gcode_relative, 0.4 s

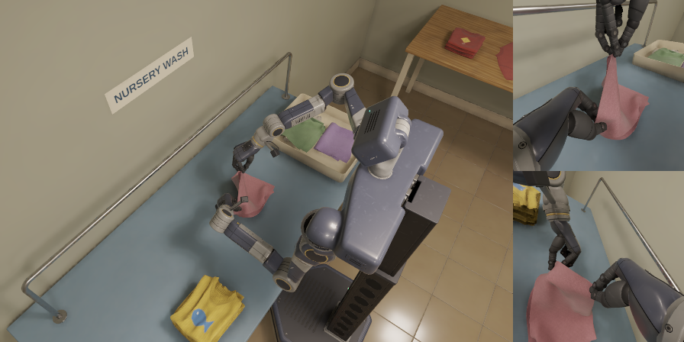R 525 -33 1023, 5 7 -100, 60 80 8, 0, tips 15 40 125, 24 46 124, 7 53 127, -10 43 56, -22 42 51. L 476 70 920, -22 -49 -84, -89 45 -3, 0, tips 15 -35 125, 23 -49 125, 5 -49 126, -10 -42 56, -22 -42 51. Base. Camera -16 730 2218, 32 -52 -79, -83 -55 3

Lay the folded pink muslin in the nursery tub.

T1 G91 G1 X0.2 Y-1.4 Z0.6 A-0.1 B-0.2 C-0.7 S0.0
T2 G91 G1 X-0.4 Y-0.2 Z1.4 A0.4 B-0.3 C0.1 S0.0
